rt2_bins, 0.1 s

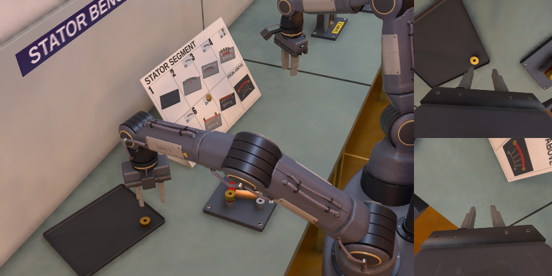R 442 -358 150, 0 0 -100, 83 -56 0, 34. L 582 259 95, 0 0 -100, -78 -63 1, 42. Base. Camera -8 985 1039, 38 -67 -64, -89 -45 -6

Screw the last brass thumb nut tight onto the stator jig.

0 128 128 128 128 128 128 176 133 131 118 128 130 143 158 128 128 128
